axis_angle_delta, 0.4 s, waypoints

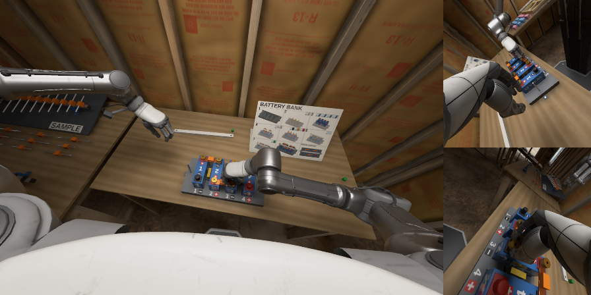R 381 -17 128, 0 0 -100, 13 99 0, 16, tips 16 34 134, 26 67 135, 6 64 134, -11 46 60. L 506 299 262, 0 -1 -100, 20 98 -1, 28, tips 15 -28 134, 26 -72 135, 7 -73 135, -11 -44 71. Base. Head 5 55. Camera 128 7 761, 57 5 -82, 9 -100 0

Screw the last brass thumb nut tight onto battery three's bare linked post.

right position: -0.2 0.0 0.0; rotation: 0.00 -0.01 -1.00 49.0; gripper: 0.0; thumb: 0.6 4.7 -2.6; index: -0.4 -2.5 -1.1; middle: -0.1 -2.0 -1.1; ring: 0.0 0.0 0.1
left position: 0.0 0.0 0.0; gripper: 2.8; thumb: 0.0 0.0 -0.1; index: 0.0 0.0 0.0; middle: -0.1 0.0 0.0; ring: 0.0 0.0 -0.1
base: 0.0 0.0 0.0
head: 0.1 0.0
